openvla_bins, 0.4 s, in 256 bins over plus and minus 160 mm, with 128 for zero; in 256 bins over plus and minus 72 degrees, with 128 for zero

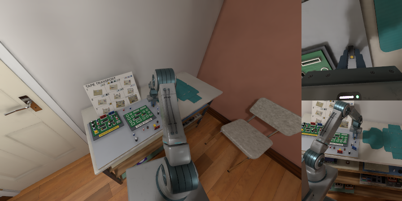R 23 40 969, 0 72 70, 93 -26 27, 17. Base. Camera 727, 0 -72 -69

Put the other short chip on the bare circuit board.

128 126 126 128 128 128 0 128 128 128
